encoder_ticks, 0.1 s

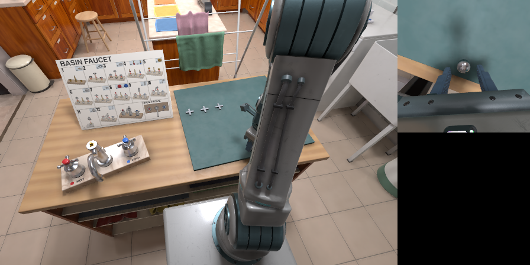R joints 13 19 -17 138 13 25 -72, 353 -156 49, 0 0 -100, 53 -85 0, 49. Torso joints 538. Base. Camera -4 136 680, 58 -11 -80, -19 -98 0
2195,2265,1858,3614,2195,2330,1225,49,538,0,0,2048

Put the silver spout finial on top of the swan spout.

2217,2293,1881,3619,2218,2293,1203,49,538,0,0,2048
